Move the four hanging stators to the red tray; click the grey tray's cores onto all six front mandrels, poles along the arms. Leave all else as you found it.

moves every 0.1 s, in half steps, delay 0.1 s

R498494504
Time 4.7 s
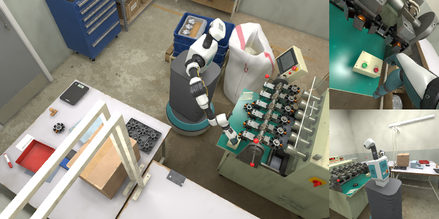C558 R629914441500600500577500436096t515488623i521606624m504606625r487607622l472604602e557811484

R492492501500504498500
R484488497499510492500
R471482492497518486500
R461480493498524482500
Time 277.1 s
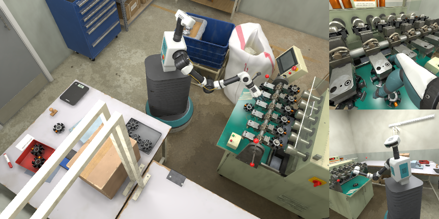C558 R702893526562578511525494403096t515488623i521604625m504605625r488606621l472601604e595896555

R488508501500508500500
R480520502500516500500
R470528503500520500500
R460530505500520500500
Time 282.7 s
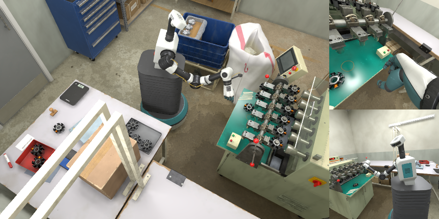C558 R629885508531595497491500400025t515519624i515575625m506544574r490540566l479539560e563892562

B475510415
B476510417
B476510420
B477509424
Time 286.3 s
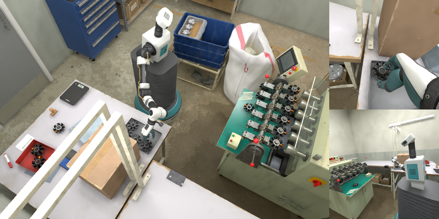C558 R473898429518595475418501442025t515519624i515575625m506544574r490540566l479539560e460885526

R498520502
hold
hold
hold
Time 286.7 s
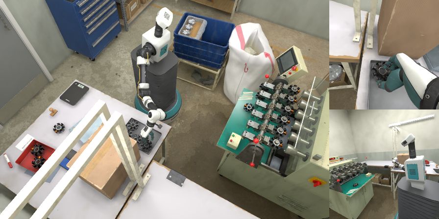C558 R472901429518595475418500442025t515519624i515575625m506544574r490540566l479539560e459886527

hold
R500510504
R500522504
R502532504
R502528504498502500500
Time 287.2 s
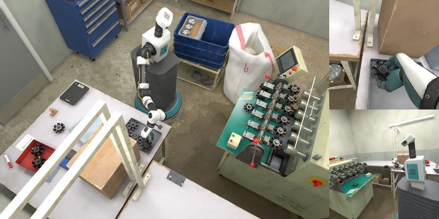C558 R473906429518595475418500442025t515519624i515575625m506544574r490540566l479539560e459887528

R500526504
R498520504
R498510502
R500502504
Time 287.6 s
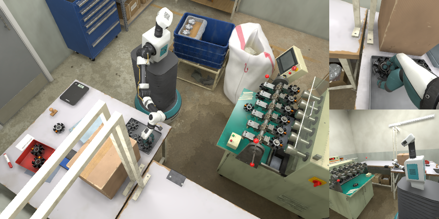C558 R472910429518595474418500443025t515519624i515575625m506544574r490540566l479539560e459889529

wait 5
R498494502
hold
hold
hold
Rt500512500i500489500
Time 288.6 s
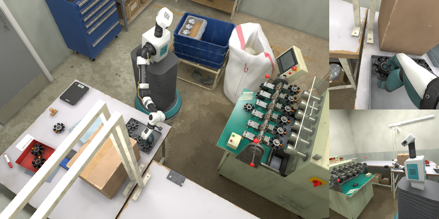C558 R472911429518595474418500443025t515519624i515575625m506544574r490540566l479539560e459889529

hold
Rt500512500i500489500
Rt500501499i500500499
Rt502512496i502489496m500500498r500500498l500500498
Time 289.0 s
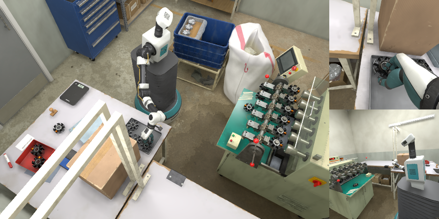C558 R472910429518595474418500443014t515527625i515568626m506544574r490540566l479539560e459889529

Rt503523492i504477492m500500497r500500497
Rt503528489i504473490m500500497l501500497
Rm500500497r500500497
Rt503529489i504473489m500500497r500500497l501501498
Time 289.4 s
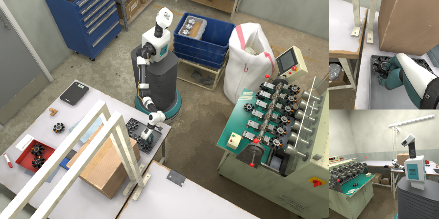C558 R472911429518595474418500443012t515529624i515566624m506544571r490540563l479539557e459889529

Rm500500497l501500498
R500486504m500500497r500500497l500500498
R500470504
R500454502i504472489m500500497r500501497l500500498
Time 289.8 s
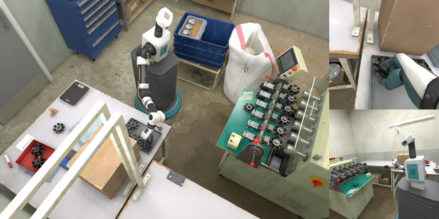C558 R473909429518595475418500443011t515529624i516566624m506544567r490540560l479540554e459889529

R498444502
R500432504m500500497r500501498l500501498
R500418504500498502500
R511404507500494502500t510526490i495472488m500501498r500501499
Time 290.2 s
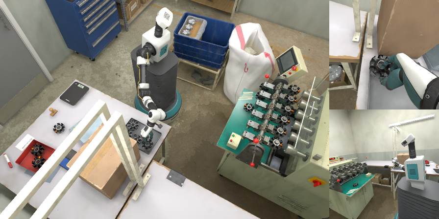C558 R473897429518595475418500443009t509531623i525565625m506544564r490541557l478540552e460885526

R525398512500486500500
R542400517498480500500t513526490i496471487r499501499l500501499
R550398518498474500500
R554402520500474500500t511527489i500471487r499501499
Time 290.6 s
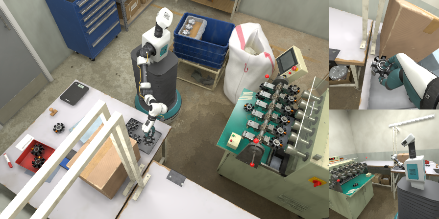C558 R480878431520595477426499433012t518529624i515566625m506545563r490542556l478541551e466878523

R554400520500472500500t504528489i505473489r500501499
R556400519500472500500
R552402520498472500500t497527490r500501500
R554400520498474500500
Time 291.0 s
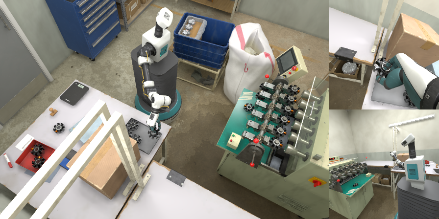C558 R491859435525595481440500420011t523530624i515566625m506545563r490543556l478542551e476868520

R554400520500472500500t496527490i505472489
R554402520500472500500
R552404520500474500500
R546416518498478500500t497527489
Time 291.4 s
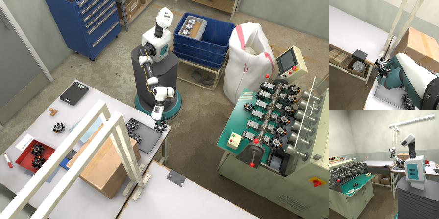C558 R502841438527595487456500410011t520529624i515567625m506545563r490543556l478542551e487854519

R533436513498484500500
R521460508498488500500
R508478505
hold
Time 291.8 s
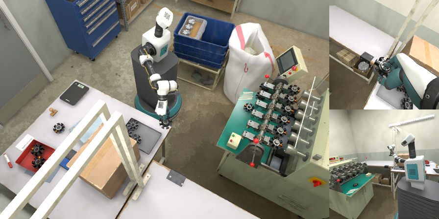C558 R506832440528595489464499407011t518530624i515567625m506545563r490543556l478542551e491847520

Rt499526490i505470488
hold
hold
B503500506
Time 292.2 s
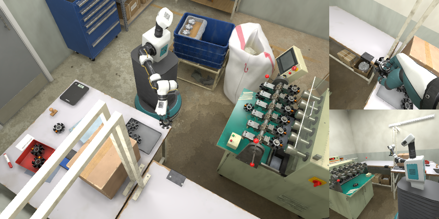C558 R506832440529595488464499407011t517530624i515567625m506545563r490543556l478542551e491847520

B508499517
B514498531
R506498499500500500500 B520498543
B526498554
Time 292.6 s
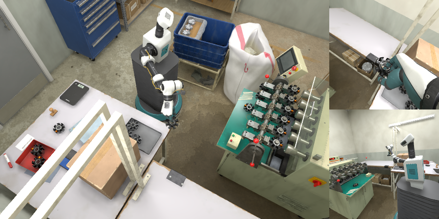C558 R525832438530595491471500404011t517530624i515567625m506545563r490543556l478542551e503847517

Rt499526490i506470487 B530498563
B533498571
B536498577
B537498579
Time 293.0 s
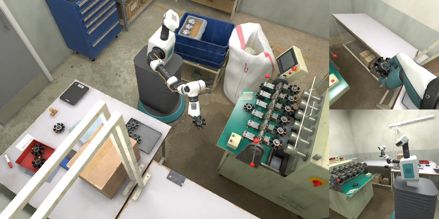C558 R573832441531595497491500400012t515529624i515567625m506545563r490543556l478542551e536847514

B537498580
B536498579
B536498577
B533498571
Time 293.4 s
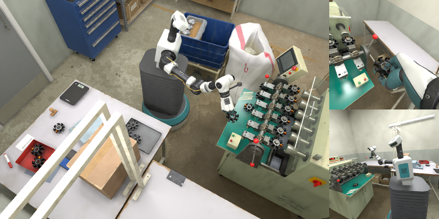C558 R626832456531595504513500401012t514529624i515567625m506545563r490543556l478542551e573847519

B530498564
B525498554
B520499543
B514499531
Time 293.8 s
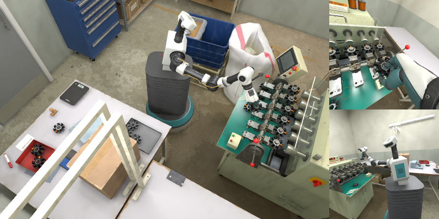C558 R661833474530595509529500404012t514529624i515567625m506545563r490543556l478542551e599847527

B508499518
hold
hold
hold
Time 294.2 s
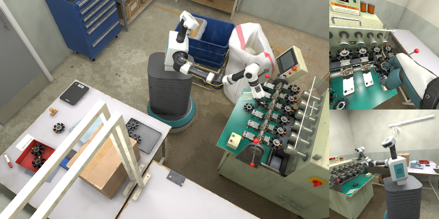C558 R667832478530595510532500405012t514529624i515567625m506545563r490543556l478542551e604847529

hold
hold
hold
hold
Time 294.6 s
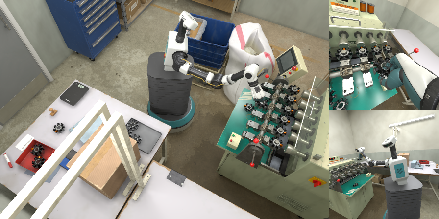C558 R667832478529595510532500405012t514529624i515567625m506545563r490543556l478542551e604847529

hold
R501506514
R508522527
R518544547498502500500
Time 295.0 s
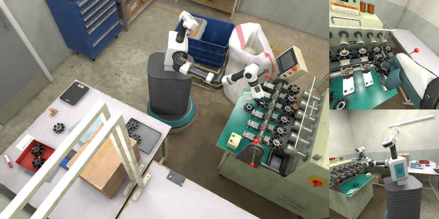C558 R668835480530595510532500405012t514529624i515567625m506545563r490543556l478542551e604849530

R521556558496504498500
R524566570
R526568570498504498500
R526568570498504498500
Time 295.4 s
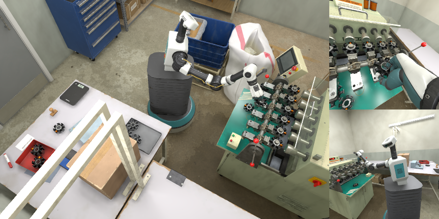C558 R673848492531595507530498405012t514529624i515567625m506545563r490543556l478542551e604863538

R526568570498504498500
R526568568498504500500
R526568568496504500500
R527564560
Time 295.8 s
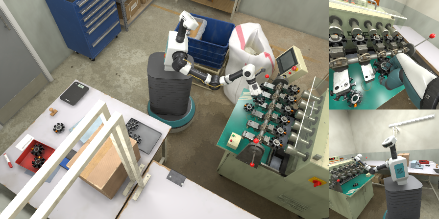C558 R679863505531595505527496404012t514529624i515567625m506545563r490543556l478542551e604874549

R530558550498502498500
R534546521
R536536499
R529522488
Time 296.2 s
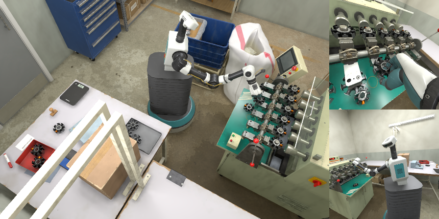C558 R686874511531595504526495404012t514529624i515567625m506545563r490543556l478542551e603878554

R517514491
R506510498
R498508500
R496504502
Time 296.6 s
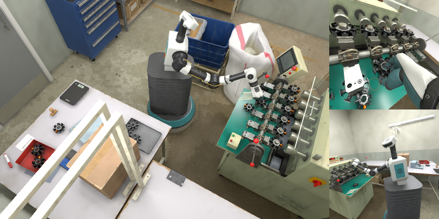C558 R689877509532595504526495404012t514529624i515567625m506545563r490543556l478542551e603877554

hold
hold
R498500504t502520494i504477492
Rt501507498i502492498
Rt500499500i500501500
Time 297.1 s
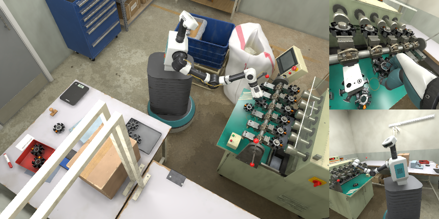C558 R689877509532595504526495404012t514529624i515567625m506545563r490543556l478542551e603878553

Rt500497500i500503500
Rt499495500i499504500
Rt500491500i500506500m500499505r500498503l501498502
Rt501494500m500498507r500497504l501498505
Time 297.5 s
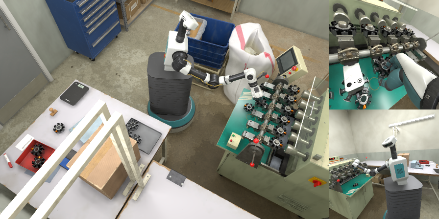C558 R689878509532595504526495404020t514524624i514572625m506544564r490543557l478541551e603878554

Ri500501500m500499509r500499505l500499504
Ri500499500r500499503l500499503
Rt500500501m500501504r500500502l500500502
R498494502r500500502
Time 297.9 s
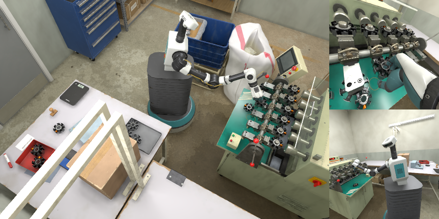C558 R689878509532595504526495404024t515520624i515574625m506543573r490540561l478539556e603878554

R498482502r500500502l501500502
R498470500500500498500m500500501r500500502
R498460498499500494500r500500502l501500502
R495462492501500490500r500500502
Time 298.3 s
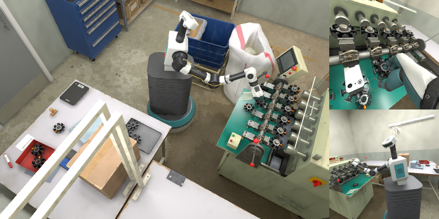C558 R689874509533594504526495404024t515520625i515574625m507544574r490541564l479539558e604876553

R495468484504500480500r500500502
R494478478506502471500l500500501
R494484476505502467500
R494484476505500467500
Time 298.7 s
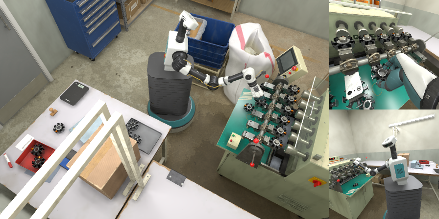C558 R689869505549587506524494403024t515520625i515574625m507544574r490541566l479539560e601880549

R494486480506500473500
R497490486504500480500
R498492494
hold
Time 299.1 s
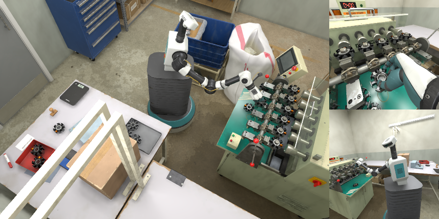C558 R689867502561579509523493403024t515520625i515574625m507544574r490541566l479539560e597884544

R498494502500500498500
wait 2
Rt500499500i500501501m500500501
Rt500492501i501509502m499500509r500498505l501499501
Rt500481501i501520501m498514535r500499523l502497513
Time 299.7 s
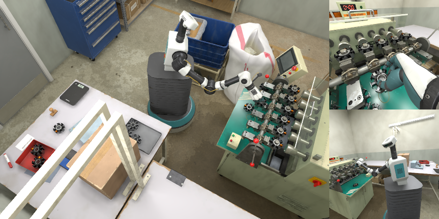C558 R689867502561578509523493403024t515520625i515575626m507543575r490541566l479539560e597884544

Rt500473499i504526499m497537547r497522549l499509538
Rt501475497i504520497m498558538r497558550l493541546
Ri505512497m500543517r497560531l491565528
Rm500526502r500545506l494554505
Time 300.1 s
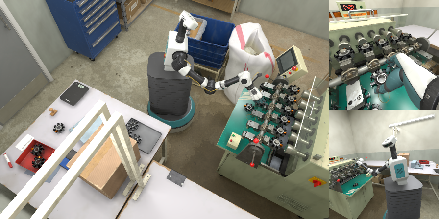C558 R689867502561578509523493403088t515492624i519601626m503588625r487575622l475561606e597884544

Rm500512499r501520498l499528493
Rl500509495
Rm500504500r500503499
hold
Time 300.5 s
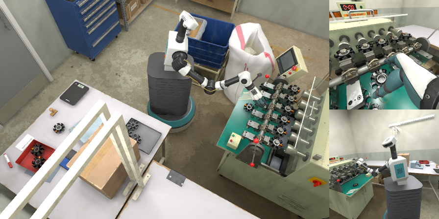C558 R689867502561578509523493403096t515487623i521601626m504606625r487607622l472601604e597884544

Rl500503498
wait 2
R500508504
R504520506
R504530506
R504532504500502500500
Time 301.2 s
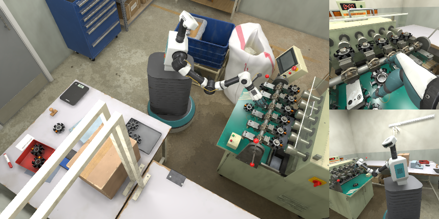C558 R690870502561579509523493403096t516487623i521601626m504606625r487607621l473601604e596886545

R502530504
R500530504
R500526502
R500522502
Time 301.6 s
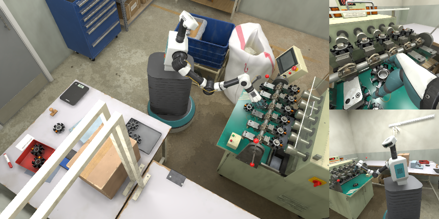C558 R690877502561579509522493403096t516487623i521602626m504606625r487607621l473601604e594889545

R500514502
Ri499504499
hold
Ri499503499
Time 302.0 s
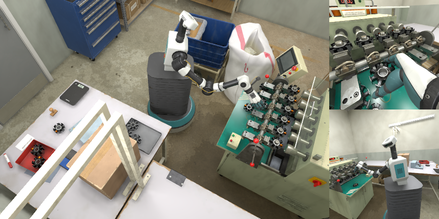C558 R691880502562578508522493403096t515487623i521606624m504606625r487607621l473601604e593890546

hold
hold
Rt500507501i500495501m500496500r500496500l499496502
Rt500517502i500486502m500488500r500488500l500490505
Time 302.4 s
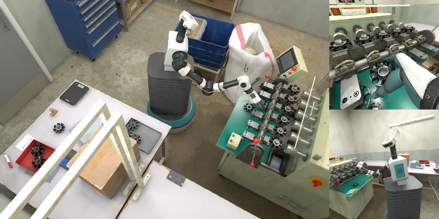C558 R691880502561579509522493403096t515488623i521608623m504606625r487607621l473601604e593890546

Ri500495501m500488500r500488500l500495503
Rt499506500i500504499m500488500r500488500l500496502
Rt500516501i500490502m500498500r500497500l500501500
Rt502539497i500475502m500491500
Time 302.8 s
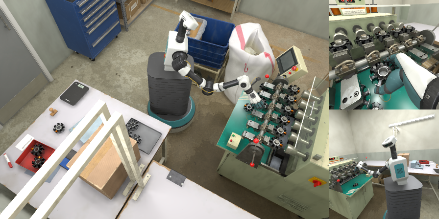C558 R691880502561579509522493403087t515498624i521604624m504596625r487592622l473592608e593890546

Rt504560488i499464501m501485500
Rt504560486i499468500m501483499
Rt505560484i499467499m501480499r500498500l500499500
R494488502
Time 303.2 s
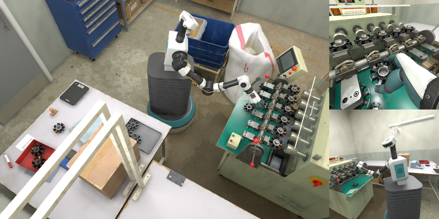C558 R691880502561579509522493403080t515503625i521597625m504597625r487593622l473592608e593890545

R488476505
R465474511m500479498
R435480517r501492500
R411492521
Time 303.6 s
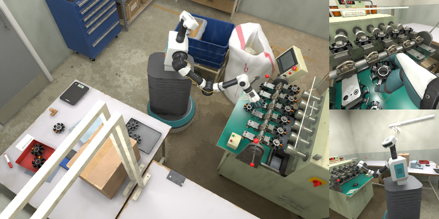C558 R685877504561579508522493403080t516503625i521598625m503598625r487591622l474588609e590893545

R404494524500498500500
R416516523r500498500
R435544517
R463576511
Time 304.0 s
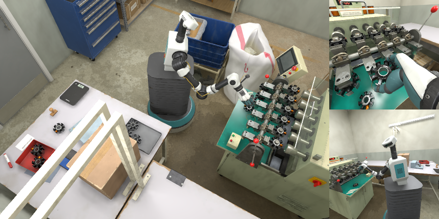C558 R668881508561578509523493403080t516502625i521597625m503597625r487590621l474588609e578903542

R484592505
R498600504
R502596502
R520572498
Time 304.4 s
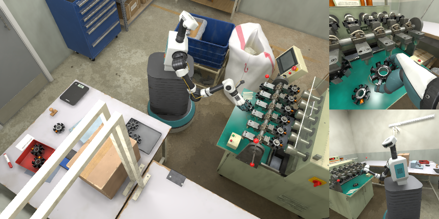C558 R667901508561579509523493403080t516502625i521597625m503597625r487590621l474588609e567911544

R540540493
R549512492
R544498492
R524492496
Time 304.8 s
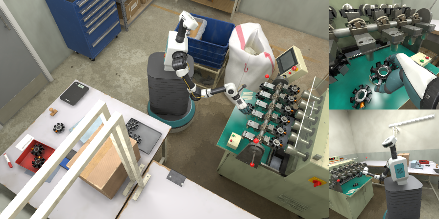C558 R676907506561579509523493403080t516502625i521597625m503597625r487590621l474589609e571909546

hold
hold
hold
hold
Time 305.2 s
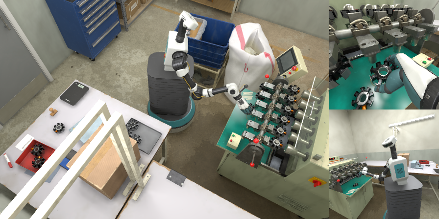C558 R677907506561579509523493403080t516502625i521597625m503597625r487590621l473589609e572908546

R514494499t503559484m502479499r501497500
R528492496
R540490493500498498500
R543490490
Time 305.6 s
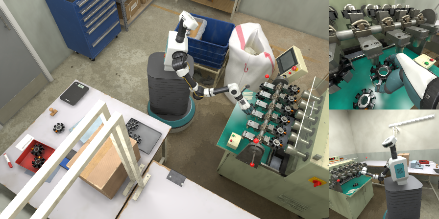C558 R682906505561578509523493403080t515503625i522597625m504597625r487590621l473589609e576906546

R542490493r501495500
R534490495500500498500
R516488499
R504482500
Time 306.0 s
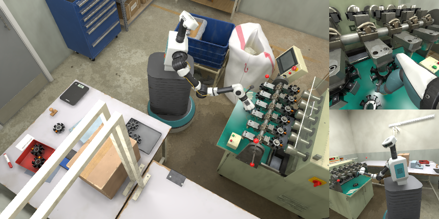C558 R689906504562578510524493403080t514502625i522597625m504597625r487590621l473589609e582902547

R498480500
R498478502
R498480502t506559483i497466499
R498480502
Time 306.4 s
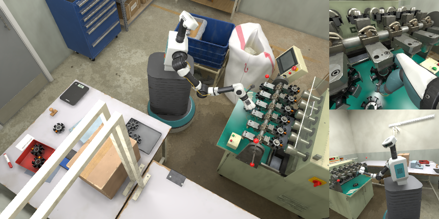C558 R689903504562578510524493403080t514502625i522597625m504597625r487590621l473589609e583901546

Rr500497500
hold
hold
Rt504555487i498469500m502481499r501498500
Rt504551489i498471500m502482499
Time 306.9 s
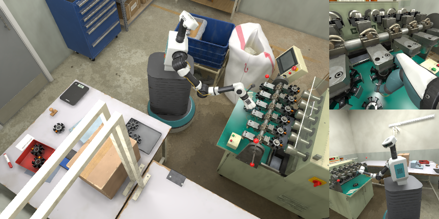C558 R689902504562578510524493403080t516502625i521597625m503597625r487590621l473590609e583901546

R496488500t503548491i498473501m502483499r501499500
R496476500t503546492i498474501
R498462502t503554488i499470500m502481499r501497500
R496456502t504557486i499468500m502480499r501496500
R498456502500500500500t504558485
